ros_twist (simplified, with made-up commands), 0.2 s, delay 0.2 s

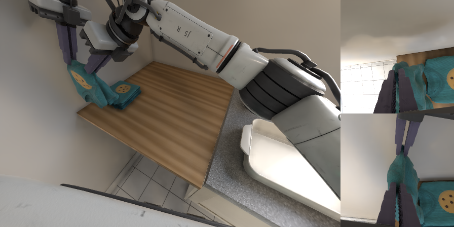R 446 342 219, -1 80 -60, 90 -25 -35, 6. L 479 450 224, -25 33 -91, 89 -28 -35, 6. Base. Head 12 49. Camera 147 16 403, 65 13 -75, 20 -98 0

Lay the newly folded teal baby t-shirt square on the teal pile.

right_twist: {linear: {x: -0.020, y: 0.007, z: -0.024}, angular: {x: 0.00, y: 0.00, z: 0.00}}
right_gripper: {position: 0.006}
left_twist: {linear: {x: -0.020, y: 0.008, z: -0.023}, angular: {x: 0.00, y: 0.00, z: 0.00}}
left_gripper: {position: 0.006}
cmd_vel: {linear: {x: 0.000, y: 0.000}, angular: {z: 0.00}}
head: {pan: 0.00, tilt: 0.00}
